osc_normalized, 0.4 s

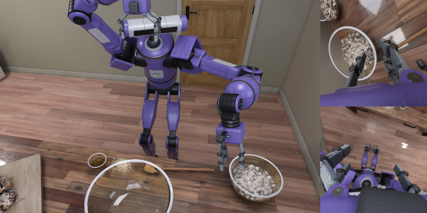R 413 8 1373, 0 0 -100, 0 -100 0, 128. L 692 408 992, 30 16 -94, -31 -92 -25, 50. Camera 1275 243 1693, -78 -15 -60, -16 99 -3

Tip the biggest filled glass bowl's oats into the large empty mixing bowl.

[0.000, 0.000, 0.000, 0.000, 0.000, 0.000, -1.00, 0.037, 0.025, -0.120, -0.001, 0.003, 0.002, 0.84]
